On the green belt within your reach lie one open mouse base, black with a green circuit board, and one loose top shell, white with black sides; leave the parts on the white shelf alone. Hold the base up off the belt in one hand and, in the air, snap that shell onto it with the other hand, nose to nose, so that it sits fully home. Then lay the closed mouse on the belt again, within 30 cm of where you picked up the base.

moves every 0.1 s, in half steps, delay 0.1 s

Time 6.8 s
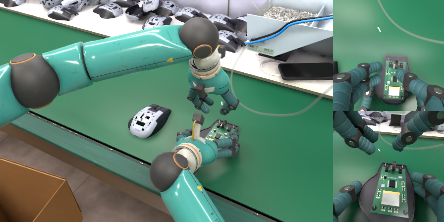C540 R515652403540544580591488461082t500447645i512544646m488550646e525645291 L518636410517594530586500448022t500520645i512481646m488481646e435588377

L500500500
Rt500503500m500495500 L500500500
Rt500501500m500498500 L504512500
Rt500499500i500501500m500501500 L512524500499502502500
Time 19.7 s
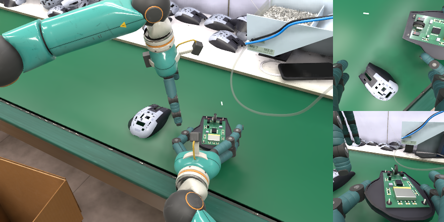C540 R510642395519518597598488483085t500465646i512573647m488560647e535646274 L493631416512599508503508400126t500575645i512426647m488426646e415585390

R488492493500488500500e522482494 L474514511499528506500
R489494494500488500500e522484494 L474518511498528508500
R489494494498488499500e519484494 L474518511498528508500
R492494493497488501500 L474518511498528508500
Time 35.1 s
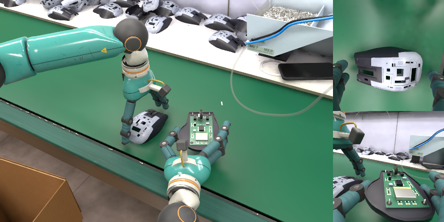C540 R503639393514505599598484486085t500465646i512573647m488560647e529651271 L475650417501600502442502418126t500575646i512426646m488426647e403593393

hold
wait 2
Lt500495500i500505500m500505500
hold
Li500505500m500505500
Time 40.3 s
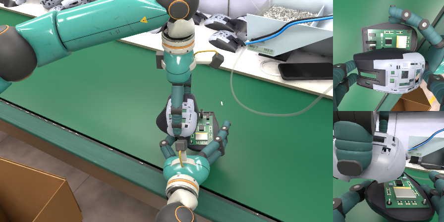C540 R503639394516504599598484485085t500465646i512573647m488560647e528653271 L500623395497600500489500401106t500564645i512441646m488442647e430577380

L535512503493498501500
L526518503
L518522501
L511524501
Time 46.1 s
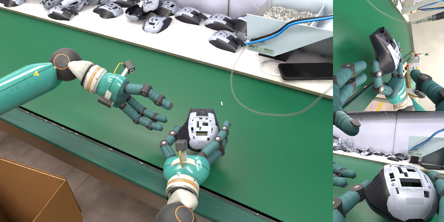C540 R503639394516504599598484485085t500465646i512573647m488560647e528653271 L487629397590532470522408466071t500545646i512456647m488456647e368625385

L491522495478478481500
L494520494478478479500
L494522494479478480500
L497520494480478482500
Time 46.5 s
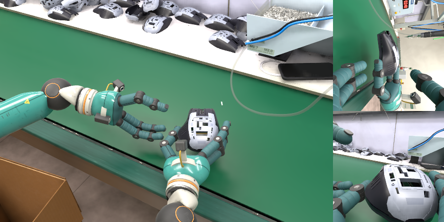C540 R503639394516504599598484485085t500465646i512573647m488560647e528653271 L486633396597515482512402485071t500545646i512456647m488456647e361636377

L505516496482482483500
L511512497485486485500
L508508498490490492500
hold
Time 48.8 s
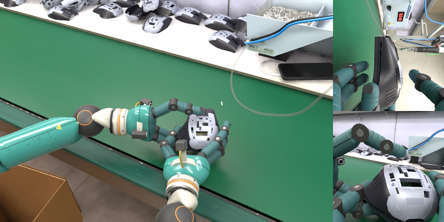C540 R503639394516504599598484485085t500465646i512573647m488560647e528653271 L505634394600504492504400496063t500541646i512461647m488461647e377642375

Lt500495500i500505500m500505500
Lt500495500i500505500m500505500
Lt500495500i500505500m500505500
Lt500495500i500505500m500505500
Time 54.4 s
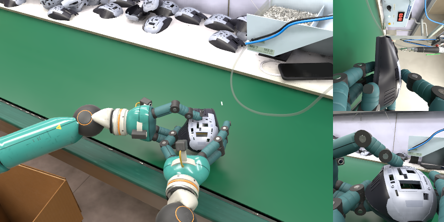C540 R503639394516504599598484485085t500465646i512573647m488560647e528653271 L505634394600504492504400496037t500527645i512474646m488474647e377642375

Lt500517500i500486500m500486500
Lt500513501
Lt500507501
Lt500501500i500497500
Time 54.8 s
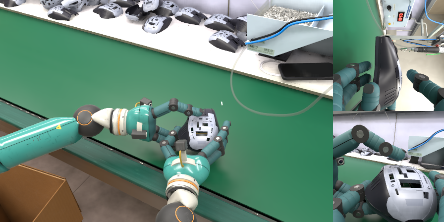C540 R503639394516504599598484485085t500465646i512573647m488560647e528653271 L505635394600504492504400496064t500542645i512461646m488461647e377642375

hold
hold
Li500499500
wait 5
L490500501
L476498503
L462498502
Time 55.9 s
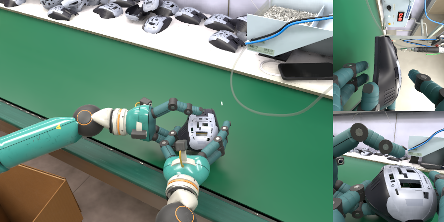C540 R503639394516504599598484485085t500465646i512573647m488560647e528653271 L505634394600504492504400496065t500542645i512459646m488460647e376642375

L451500503
L445500504
L443500503
L446498502
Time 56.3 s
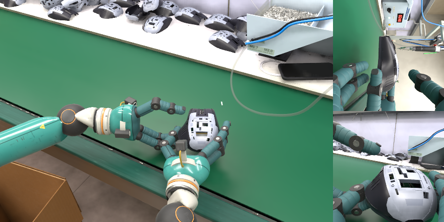C540 R503639394516504599598484485085t500465646i512573647m488560647e528653271 L493634395600504492504400496065t500542645i512459646m488460647e365642373

L452498504
L470500502
L487500502
hold
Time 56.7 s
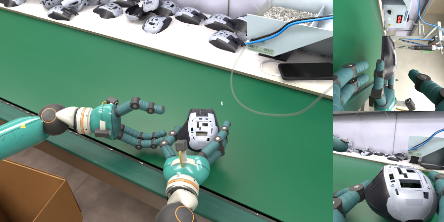C540 R503639394516504599598484485085t500465646i512573647m488560647e528653271 L485634396600504492504400496065t500542645i512459646m488460647e359642371

L500500500
Lt500502500i500498500m500498500
R500502500497500501500 L491496500t500510500i500490500m500490500
R501504503492502502500 L481488501t500518500i500482500m500482500
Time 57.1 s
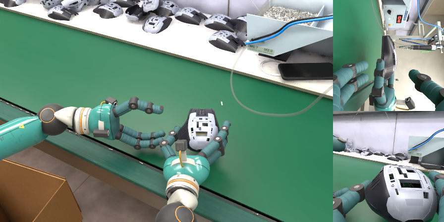C540 R503639394516504599598485485085t500465646i512573647m488560647e528653271 L484634396600504492504400496071t500545645i512457647m488457647e358642370

R502506505485502503500 L471480502t500522500i500476500m500476500
R502510508480504503500 L465478501t500521501i500476500m500475500
R504514509477504504500 L461474501t500513501m500483499
R503516511477506505500e511476534 L460474503t500509499
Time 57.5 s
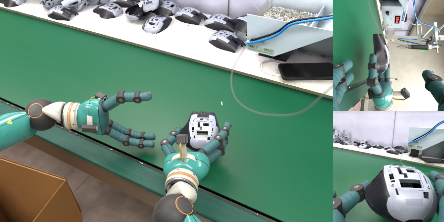C540 R504642395518518597598485484085t500465646i512573647m488560647e530649276 L477629396600504492504400497125t500570646i512428647m488428647e352639370

R503518511477506505500 L461474504t500505499i500498500
R501522510477504504500 L462476502
R501526507485502503500 L467478502
R503526506492502502500 L470480502
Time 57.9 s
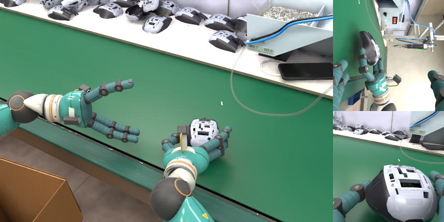C540 R505646397521532593597485483085t500465646i512573647m488560647e531646281 L470624397600504492504400497126t500575645i512426647m488426646e346636370

R503524504 L474484502
R502520501 L478486502
R502516501 L487490502
R501512503 L496496500
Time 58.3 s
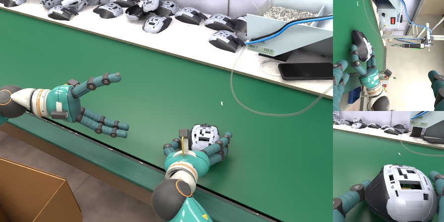C540 R505651398521534592597486483085t500465646i512573647m488560647e530647281 L464621397600504492504400497126t500575645i512426647m488426646e341634368

R499508502
R500504500
hold
hold
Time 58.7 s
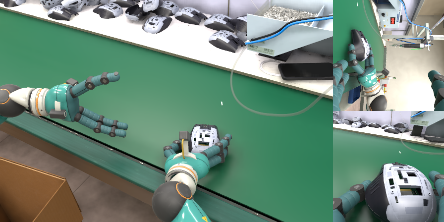C540 R505652398521534592597486483085t500465646i512573647m488561647e529648281 L464621397600504492504400497126t500575645i512426647m488426646e341634368

Rt500527492m500461499
Rt500512498m500482502
Rt500499500m500501500
Rt500498500m500501500
R500500500t500497500m500502500
Rt500497500m500503500
Rt500484500m500509500
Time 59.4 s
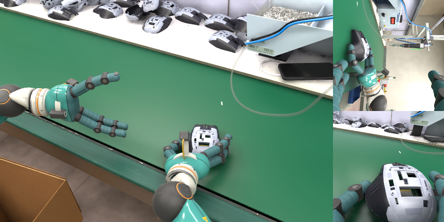C540 R505652398521534592597486483089t500462646i512573647m488564646e529648281 L464621397600504492504400497126t500575645i512426647m488426646e341634368

Rt500470499m500510500
Rt500467499
Rt500475498
Rt500483497
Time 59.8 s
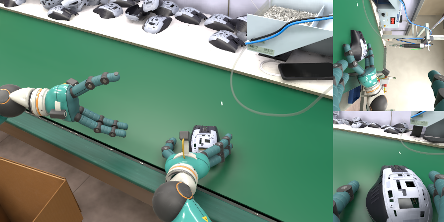C540 R505652398521533592597486483124t500432647i512573647m488574646e529648281 L464621397600504492504400497126t500575645i512426647m488426646e341634368

Rt500490497
hold
Rt500498499
hold
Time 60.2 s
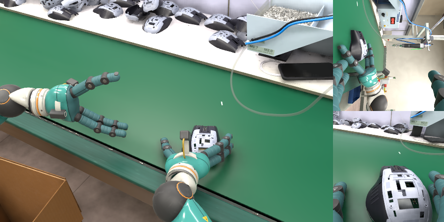C540 R505652398521534592598486483126t500421644i512573647m488574646e529648281 L464621397600504492504400497126t500575645i512426647m488426646e341634368

Rt500500499
Rt500501500
hold
Rt500502501
R500494496e510492503
R498480492t500503501
R497464485t500502501
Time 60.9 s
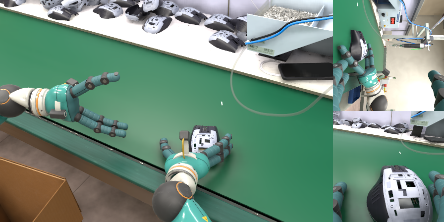C540 R505651397521534592597486483126t500423644i512573647m488574646e530647281 L464621397600504492504400497126t500575645i512426647m488426646e341634368

R497452476
R497446464e521484495
R496444452
R497450448
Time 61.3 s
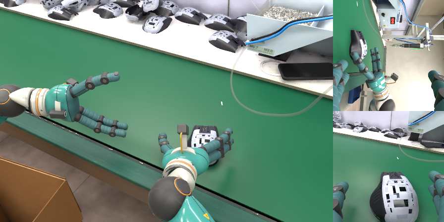C540 R504640391521534592597486483126t500425645i512573647m488574646e534644280 L464621397600504492504400497126t500575645i512426647m488426646e341634368

R497458448
R497464455
R499470461e516488491
R498480474e515488494
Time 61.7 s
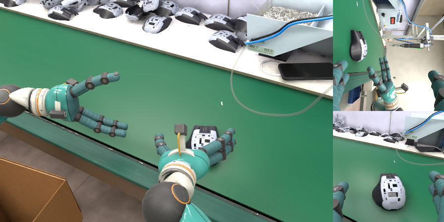C540 R504632381521534592598486483126t500425645i512573647m488574646e537643276 L464621397600504492504400497126t500575645i512426647m488426646e341634368

R499492490e505494498 L500500500
hold
hold
hold
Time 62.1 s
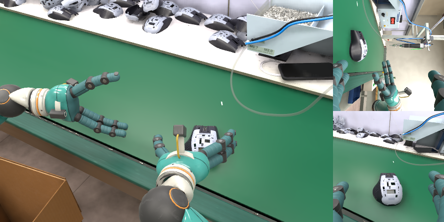C540 R504630378521534592597486483126t500425645i512573647m488574646e538642276 L464621397600504492504400497126t500575645i512426647m488426646e341634368

hold
hold
hold
hold
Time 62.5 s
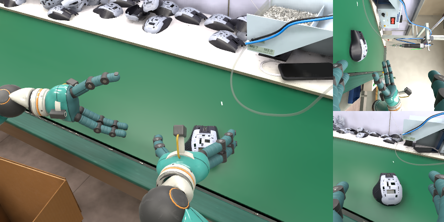C540 R504630378521534592597486483126t500425645i512573647m488574646e538642276 L464621397600504492504400497126t500575645i512426647m488426646e341634368

hold
hold
hold
hold
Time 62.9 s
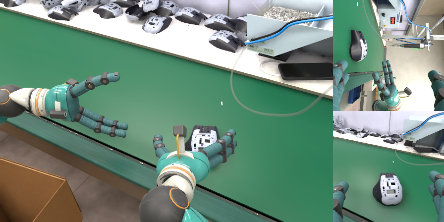C540 R504630378521534592597486483126t500425645i512573647m488574646e538642276 L464621397600504492504400497126t500575645i512426647m488426646e341634368

done
